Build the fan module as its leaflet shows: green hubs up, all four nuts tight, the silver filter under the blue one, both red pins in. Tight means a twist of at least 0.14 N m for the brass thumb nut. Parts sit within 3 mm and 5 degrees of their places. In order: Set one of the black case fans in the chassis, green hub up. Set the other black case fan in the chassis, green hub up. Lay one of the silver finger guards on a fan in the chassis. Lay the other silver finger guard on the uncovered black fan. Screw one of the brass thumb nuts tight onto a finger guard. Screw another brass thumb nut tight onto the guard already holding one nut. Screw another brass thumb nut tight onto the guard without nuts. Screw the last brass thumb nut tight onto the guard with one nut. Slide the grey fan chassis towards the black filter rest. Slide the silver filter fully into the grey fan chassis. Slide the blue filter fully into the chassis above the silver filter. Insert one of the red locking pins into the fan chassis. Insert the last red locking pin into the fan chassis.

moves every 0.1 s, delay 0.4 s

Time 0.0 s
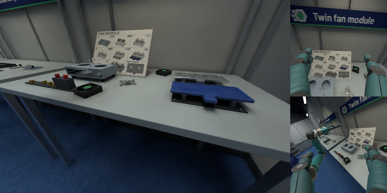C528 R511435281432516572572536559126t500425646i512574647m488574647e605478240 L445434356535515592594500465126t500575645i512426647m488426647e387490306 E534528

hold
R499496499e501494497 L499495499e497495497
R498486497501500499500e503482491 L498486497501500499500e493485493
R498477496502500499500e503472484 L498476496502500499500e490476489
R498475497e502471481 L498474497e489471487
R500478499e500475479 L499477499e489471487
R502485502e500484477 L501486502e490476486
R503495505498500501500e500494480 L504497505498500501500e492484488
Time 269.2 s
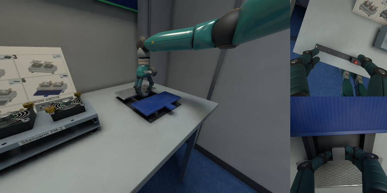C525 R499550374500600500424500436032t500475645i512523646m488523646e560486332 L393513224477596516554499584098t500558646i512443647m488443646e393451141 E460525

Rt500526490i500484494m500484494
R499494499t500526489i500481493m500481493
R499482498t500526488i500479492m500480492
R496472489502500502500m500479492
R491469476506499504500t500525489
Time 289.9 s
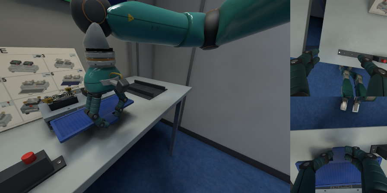C524 R474543309496600503436500423026t500479645i512521646m488521646e546486331 L393512223477596516554499584098t500558646i512443647m488443646e394450140 E460525

hold
hold
hold
R499500501
R497500502499500500500
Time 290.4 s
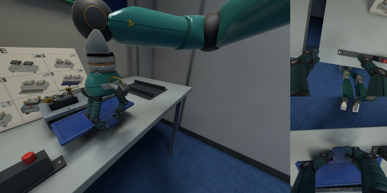C524 R474544308496600503436500423026t500479645i512521646m488521646e546487331 L393512223477596516554499584098t500558646i512443647m488443646e394450141 E460525

R495501502498500500500
R495501503497501501500
R496501503
R496500503
R496500503
R496500503
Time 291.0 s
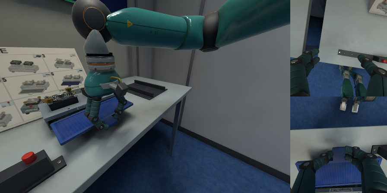C524 R472545309496600502436499423026t500479645i512521646m488521646e546487331 L393512223477596516554499584098t500558646i512443647m488443646e394450141 E460525

R496500503
R496500504m500479492
R496499504
R495499503
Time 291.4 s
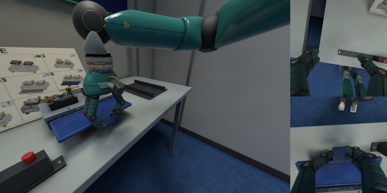C524 R470545310495600500436497424026t500479645i512521646m488521646e545487331 L393512223477596516554499584098t500558646i512443647m488443646e394450141 E460525

R496500502
hold
hold
hold
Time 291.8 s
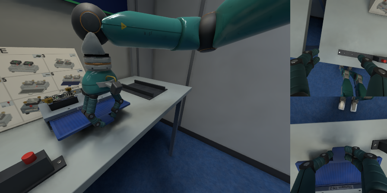C524 R469545312495600500436497424026t500479645i512521646m488521646e544487331 L393512223477596516554499584098t500558646i512443647m488443646e394450141 E460525

R494500506
R487500511
R484500513
R485500512500499500500
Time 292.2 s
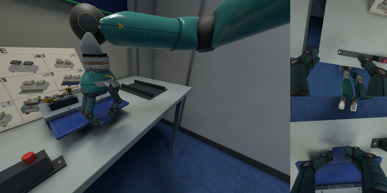C524 R468545313495600500436497424026t500479645i512521646m488521646e543487331 L393512223477596516554499584098t500558646i512443647m488443646e394450141 E460525

R485500512
R485500512500500500500
R485500513
R484500513
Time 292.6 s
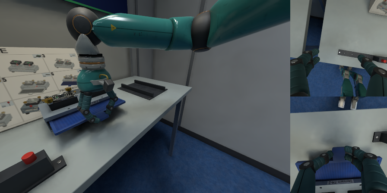C524 R463545317495600500436497424026t500479645i512521646m488521646e539487330 L393512223477596516554499584098t500558646i512443647m488443646e394450141 E460525

R485500512
R487500510
R492499507500500501500
R496499503
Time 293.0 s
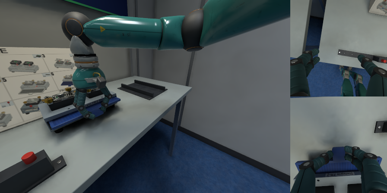C524 R456545323496600500436497423026t500479645i512521646m488521646e533487329 L393512223477596516554499584098t500558646i512443647m488443646e394450141 E460525

R499499501
hold
hold
R500499500500500500500t500513496i500489497m500489497
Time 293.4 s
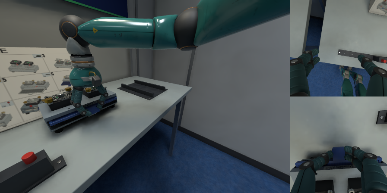C524 R452545326496600500436497423026t500479645i512521646m488521646e529486327 L393512223477596516554499584098t500558646i512443647m488443646e394450141 E460525

Rt500500501i500499500m500499500
Rt500499500i500501500m500501500
Rt500498500i500503500m500503500
Rt500497499i500504500m500504500
Rt500494499i500506499m500507499
Rt500494500i500505500m500505500
hold
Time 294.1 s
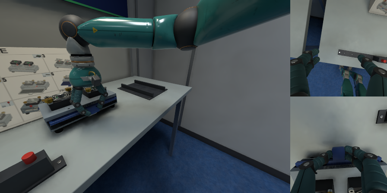C524 R451545327495600500436497423029t500476646i512523647m488523647e529486327 L393512223477596516554499584098t500558646i512443647m488443646e394450141 E460525

hold
Rm500501500
hold
hold
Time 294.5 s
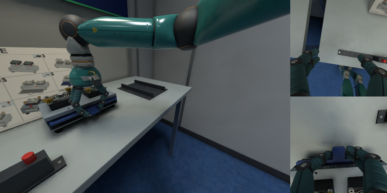C524 R451545327495600500436497423040t500471645i512528646m488529647e529486327 L393512223477596516554499584098t500558646i512443647m488443646e394450141 E460525

R508500494
R521500484
R527501486504500503500
R526502499510500508500
R519502508511500510500
R510502512509500509500
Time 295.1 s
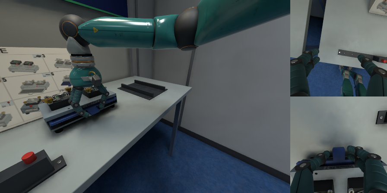C524 R454545325495600500436497423043t500470645i512529647m488530647e533487328 L393512223477596516554499584098t500558646i512443647m488443646e394450141 E460525

R499502513506500506500
R490501513503500503500
R486500512e489497499
R486500511e488496499
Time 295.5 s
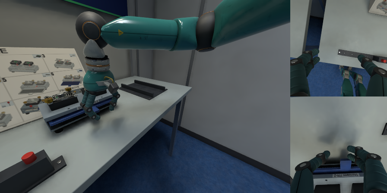C524 R463546324486598511436499423043t500469645i512529647m488530647e544487331 L393512223477596516554499584098t500558646i512443647m488443646e394450141 E460525

R489500509
R493501506
R496500504
hold
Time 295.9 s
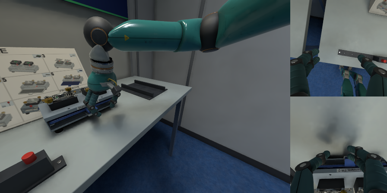C524 R460546329480597517436500423043t500469645i512529647m488530647e545487331 L393512223477596516554499584098t500558646i512443647m488443646e394450141 E460525

hold
hold
E508500
E532500
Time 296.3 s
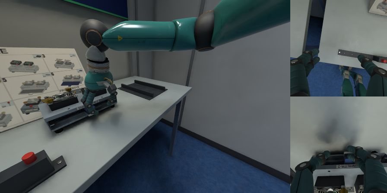C524 R457546332480597516437500423043t500469645i512529647m488530647e542487331 L393512223477596516554499584098t500558646i512443647m488443646e394450141 E460525

E565500
E596500
E616500
E619500
E605500
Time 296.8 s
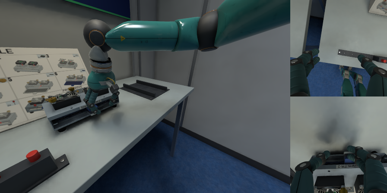C524 R459546333480597517435500424043t500469645i512529647m488530647e544487330 L393512225478596516556499583098t500558646i512443647m488443646e392450142 E462525

E574500
hold
hold
hold
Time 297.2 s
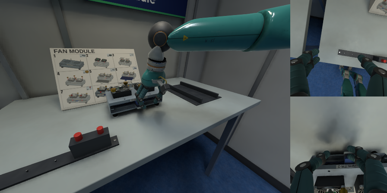C525 R503548342488597523411500455043t500469645i512529647m488530647e581488306 L400514268486596524583499555098t500558646i512443647m488443646e368452193 E491525

hold
hold
hold
hold
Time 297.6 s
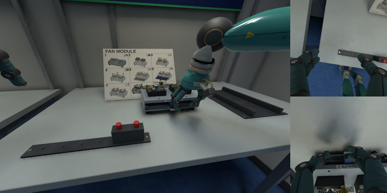C525 R543551336496597525401500485043t500469645i512529647m488530647e605491277 L422517298494596527597499526098t500558646i512443647m488443646e367454237 E502525

R501497493
R502496486
R502498488
hold
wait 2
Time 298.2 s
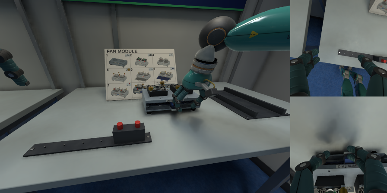C525 R544550334496597526401500487043t500469645i512529647m488530647e607491275 L423517299494596527597499525098t500558646i512443647m488443646e367454238 E503525

R490491495500498500500t500505500i500495500m500495500
R479483490501495499500
R470480485502490499500t500505500i500495500m500495500
R465483482503486499500t500505500i500495500m500495500
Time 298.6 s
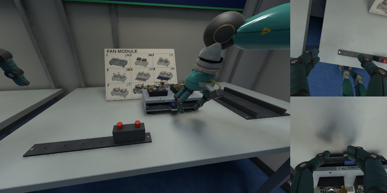C525 R542545330496597526401500487043t500469645i512529647m488530647e606486273 L421512297494596527597499525098t500558646i512443647m488443646e365450236 E503525

R465486482502484499500t500504500i500496500m500495500
R466489483501484498500t500506499i500495499m500495499
R468491484498484497500t500502500i500498500m500498500
R468492484496484496500t500507498i500494498m500494498
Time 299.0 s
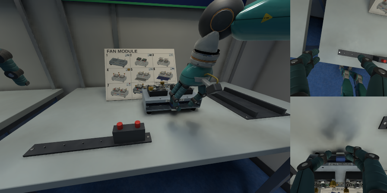C525 R532539325495596527403501476033t500475645i512524647m488525647e601484277 L421512297494596527597499525098t500558646i512443647m488443646e365450236 E503525

R468493485494485496500t500499500i500500501m500500501
R467495485493486496500t500498501
R465496483492487496500m500502501
R465498483493489496500i500501500
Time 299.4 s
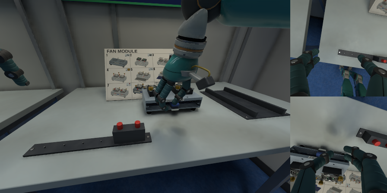C525 R519534318492596526410504456024t500480645i512520646m488521646e595483281 L421512297494596527597499525098t500558646i512443647m488443646e365450236 E503525

R473502487496494498500
R484506492
R493505496
R497502498500500500500
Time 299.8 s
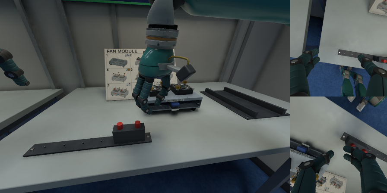C525 R504532311494599515422504437024t500479645i512520647m488520647e581481286 L421512297494596527597499525098t500558646i512443647m488443646e365450236 E503525

Re499497501
hold
hold
hold
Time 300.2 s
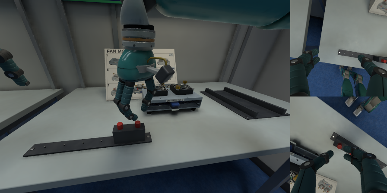C525 R496534307495599511426504433025t500478646i512520647m488520647e573482288 L421512297494596527597499525098t500558646i512443647m488443646e365450236 E503525

R502511501
R503520501499499501500
R502520501
R501514500
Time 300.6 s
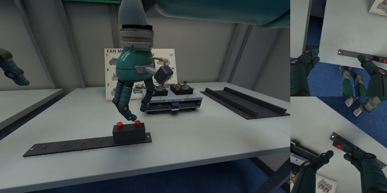C525 R496534307495599511426504433025t500478646i512520647m488520647e572481288 L421512297494596527597499525098t500558646i512443647m488443646e365450236 E503525

R500508500
hold
hold
hold
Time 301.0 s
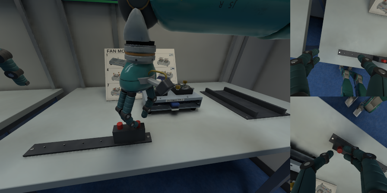C525 R497540307494599510426503432025t500478646i512520647m488520647e573485287 L421512297494596527597499525098t500558646i512443647m488443646e365450236 E503525

Rt500505500i500495500m500494500
hold
Rt500506500i500495500
Rt500505500i500495500m500494500
Rt500505500i500495500m500494500
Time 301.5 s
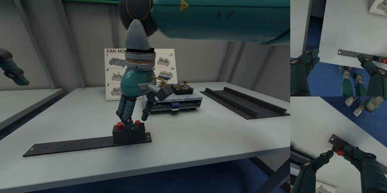C525 R497542307494599510426503432025t500479646i512520647m488520647e573486287 L421512297494596527597499525098t500558646i512443647m488443646e365450236 E503525

Rt500505500i500495500m500494500
Rt500501500i500495500m500499500
Ri500494500
Rt500505498i500498499m500495498
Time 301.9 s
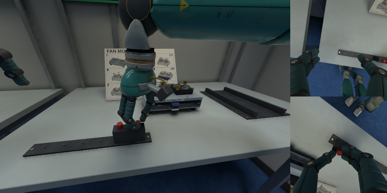C525 R497542307494599510426503432011t500486646i512514647m488513647e573486287 L421512297494596527597499525098t500558646i512443647m488443646e365450236 E503525

Rt500510496i500496497m500491497
Rt500512495i500495496m500490496
Ri500494497
R500495500t500510496
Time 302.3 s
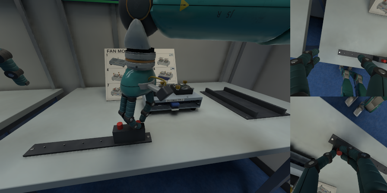C525 R497542307494599510426503432008t500486646i512510648m488512647e573486287 L421512297494596527597499525098t500558646i512443647m488443646e365450236 E503525

R500485500
R500477500
R500475500
R502475504501500500500
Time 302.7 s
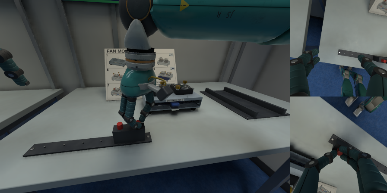C525 R497542307494599510426503432005t500488645i512510646m488511647e573486287 L421512297494596527597499525098t500558646i512443647m488443646e365450236 E503525

R506474510502502500500
R512475521504505502500
R519477532507509504500t500510496m500490496
R523480540507513504500
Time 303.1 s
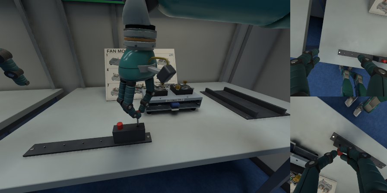C525 R497532307494599510426503433005t500488645i512510646m488511647e573481288 L421512297494596527597499525098t500558646i512443647m488443646e365450236 E503525

R525483544503515503500
R525487546498515501500i500494498
R524491546493513497500
R520495540493510496500t500512495i500493498m500489496
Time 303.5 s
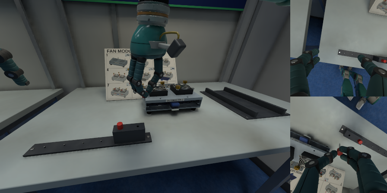C525 R503521318492598519420505441005t500488645i512510646m488511647e578475288 L421512297494596527597499525098t500558646i512443647m488443646e365450236 E503525

R516501530496506498500m500488495
R511503519498503499500t500513494i500492497m500487495
R505502509
hold
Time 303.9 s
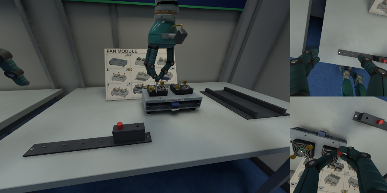C525 R515516340497599514408503460005t500489645i512509646m488511647e576470289 L421512297494596527597499525098t500558646i512443647m488443646e365450236 E503525

hold
R500500500
hold
hold
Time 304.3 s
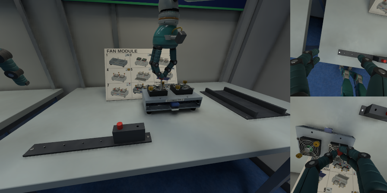C525 R518517345498599512407503462004t500489645i512509646m488511647e574469289 L421512297494596527597499525098t500558646i512443647m488443646e365450236 E503525

hold
R500509496
R500517493
R500519494
R500516497
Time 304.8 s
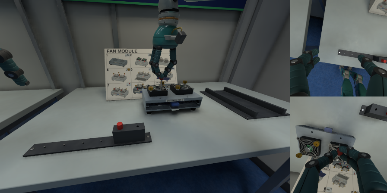C525 R518517345499599512407503462004t500489645i512509646m488511647e574469289 L421512297494596527597499525098t500558646i512443647m488443646e365450236 E503525

R500510498
hold
hold
hold
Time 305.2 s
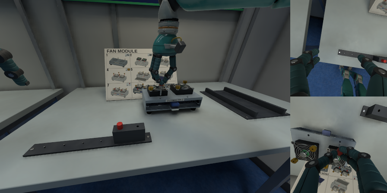C525 R518523343499599512407503462004t500489645i512509646m488511647e576473289 L421512297494596527597499525098t500558646i512443647m488443646e365450236 E503525

hold
R500502501
R499504501
R499505500
R500506500
R501508500
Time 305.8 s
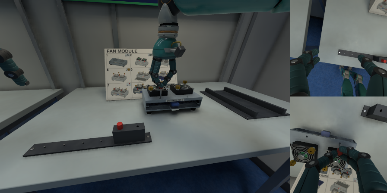C525 R518525343499599512407503462004t500489645i512509646m488511647e576474288 L421512297494596527597499525098t500558646i512443647m488443646e365450236 E503525

R500500500
hold
hold
hold
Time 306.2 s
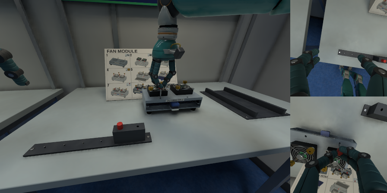C525 R520531345498599513407503463004t500489645i512509646m488511647e578479290 L423517299494596527597499525098t500558646i512443647m488443646e367454238 E503525

hold
hold
R501490500t500508497i500496498m500489495
R501481501
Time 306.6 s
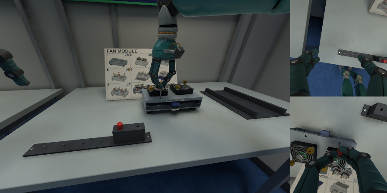C525 R518526343498599512407503462004t500489645i512509646m488511647e576474288 L421512297494596527597499525098t500558646i512443647m488443646e365450236 E503525

R502479505
R503484507m500490496
R502490506
R500496503
